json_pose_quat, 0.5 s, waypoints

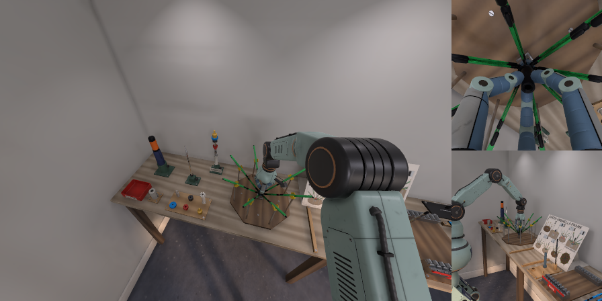R 528 155 89, -3 2 -100, -43 90 3, 13, tips 0 -13 146, 13 7 147, -13 8 146. Base. Camera 54 230 740, 72 18 -67, 24 -97 0
{"arm": {"position": [0.528, 0.155, 0.089], "rotation": [0.011, 0.218, -0.976, -0.013], "gripper": 0.013, "thumb": [0.000, -0.013, 0.146], "index": [0.013, 0.007, 0.147], "middle": [-0.013, 0.008, 0.146]}, "base": [0.000, 0.000, 0.000]}

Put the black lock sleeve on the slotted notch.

{"arm": {"position": [0.528, 0.155, 0.096], "rotation": [0.007, 0.218, -0.976, -0.009], "gripper": 0.032, "thumb": [0.000, -0.023, 0.146], "index": [0.022, 0.012, 0.146], "middle": [-0.021, 0.012, 0.146]}}
